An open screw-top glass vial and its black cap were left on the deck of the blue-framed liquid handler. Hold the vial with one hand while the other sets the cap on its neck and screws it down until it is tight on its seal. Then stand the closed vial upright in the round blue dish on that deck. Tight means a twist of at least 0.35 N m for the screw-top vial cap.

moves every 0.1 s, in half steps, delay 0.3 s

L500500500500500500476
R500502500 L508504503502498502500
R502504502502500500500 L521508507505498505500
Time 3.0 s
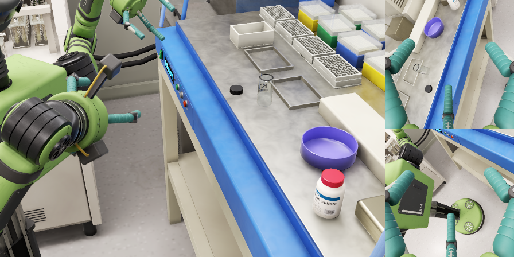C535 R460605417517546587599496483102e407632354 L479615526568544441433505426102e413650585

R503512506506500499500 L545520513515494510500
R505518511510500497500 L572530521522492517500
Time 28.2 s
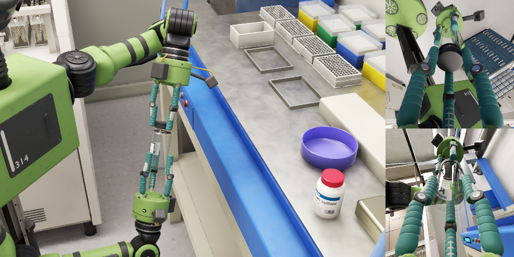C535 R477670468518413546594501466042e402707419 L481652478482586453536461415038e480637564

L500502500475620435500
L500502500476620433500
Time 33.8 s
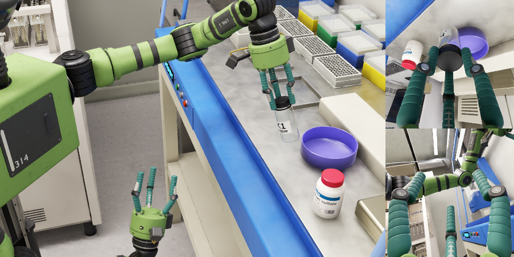C535 R475679463518413546594502466076e401707417 L553643486529594483489521597038e497630538

L552496504504476496500
L528496501502486496500
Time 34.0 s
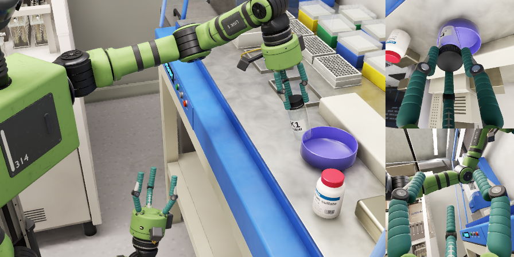C535 R476679463518413546594502466076e401707417 L560643487531594488476520595038e498628532

L512498499
hold
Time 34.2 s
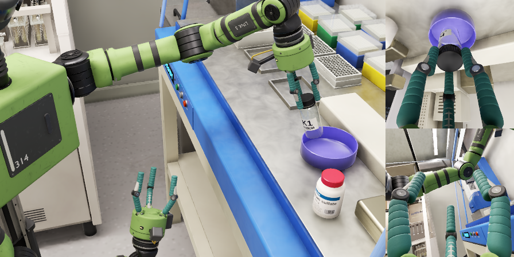C535 R476679463518413546594502466076e401707417 L565643487533594493468518593038e499626527

L500500500500500500500
hold
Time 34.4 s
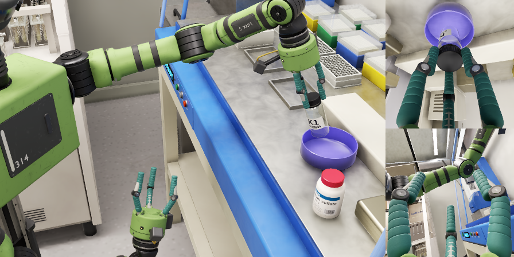C535 R476679463518413546594502466076e401707417 L567642487534594494466518592038e499625526

hold
hold
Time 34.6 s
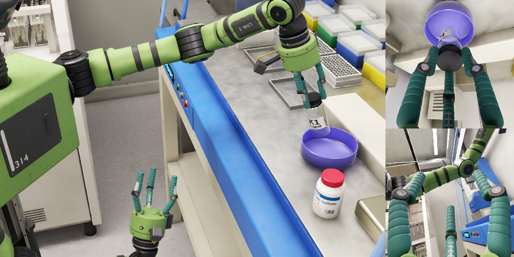C535 R475679463518413546594501466076e401707417 L567642487534594494466518592038e499625526

L502506498502500504500
L506516499501500510500
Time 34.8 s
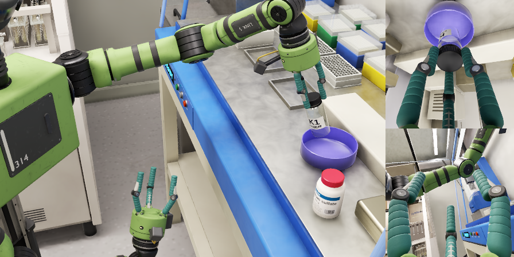C535 R475679463518413546594501466076e401707417 L567643487534594494466518592038e499625526

L514532498504500519500
L521546496505500527500
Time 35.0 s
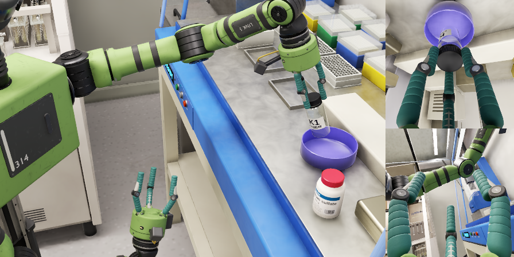C535 R475679463518413546594501466076e401707417 L567643487533594494466518592038e499625526

L523552495505500527500
L519548496505500525500
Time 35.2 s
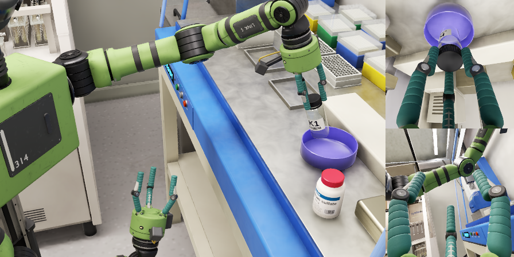C535 R475679463518413546594501466076e401707417 L568645487529596495465516592038e500625523

L510536497
L502528500
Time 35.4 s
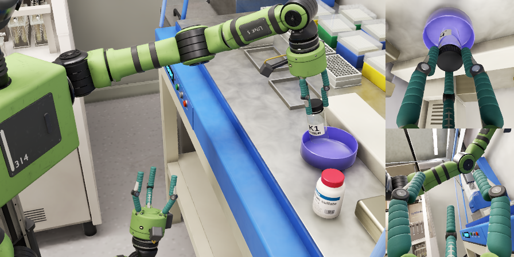C535 R475679463518413546594501466076e401707417 L570649487520598496464511593038e500623515

L500524502502500502500
L500522504
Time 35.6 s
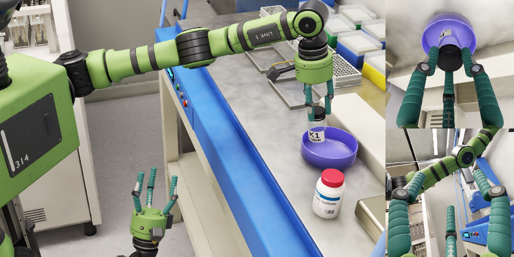C535 R476679463518413546594502466076e401707417 L571653487515599497463508593038e500620507

hold
L500508498
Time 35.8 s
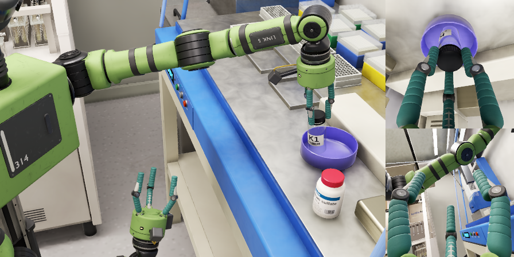C535 R475679463518413546594501466076e401707417 L571655486514599498463507593038e500621508

hold
hold
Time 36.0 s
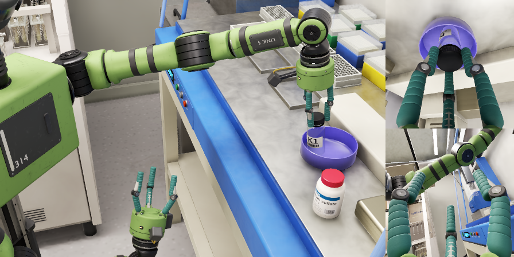C535 R475679463518413546594501466076e401707417 L571657487513599498463507593038e500622508

hold
hold
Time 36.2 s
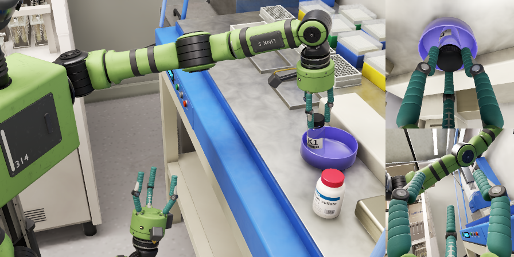C535 R475679463518413546594501466076e401707417 L571657487514599498463507593038e500622508

hold
L500502500500500500540
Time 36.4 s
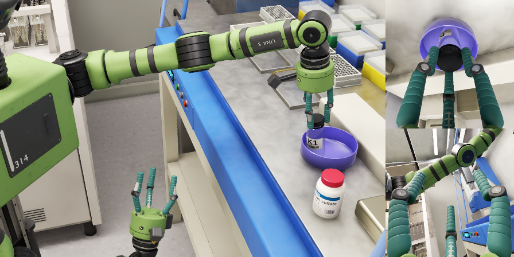C535 R475679463518413546594501466076e401707417 L571657487514599498463507593038e500623508

L500502500500500500540
L500500500500500500540
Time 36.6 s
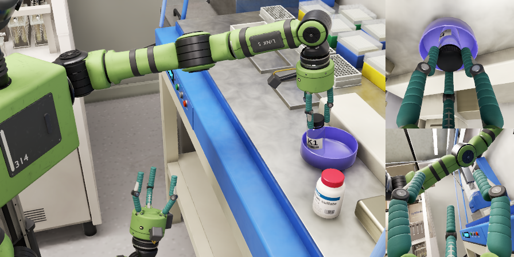C535 R475679463518413546594501466076e401707417 L571657487514599498463507593038e500623508

L500500500500500500527
hold
